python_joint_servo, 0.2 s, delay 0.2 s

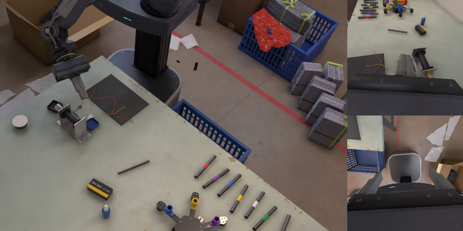R joints -33 21 6 106 -19 67 49, 352 -32 1030, 0 0 -100, 0 -100 0, 110. L joints -31 69 -28 72 -66 63 125, 644 220 912, 37 80 -47, 91 -42 0, 0. Torso joints 505. Camera 1231 783 1882, -57 -23 -79, -52 84 13
right.servo_j([-0.583, 0.363, 0.102, 1.857, -0.333, 1.172, 0.851])
right.gripper.move(0.110)
left.servo_j([-0.538, 1.205, -0.483, 1.260, -1.160, 1.098, 2.181])
left.gripper.move(0.000)
torso.move(0.505)

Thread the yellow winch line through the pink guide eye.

right.servo_j([-0.583, 0.363, 0.103, 1.856, -0.333, 1.173, 0.851])
left.servo_j([-0.523, 1.208, -0.453, 1.254, -1.183, 1.116, 2.193])
left.gripper.move(0.001)
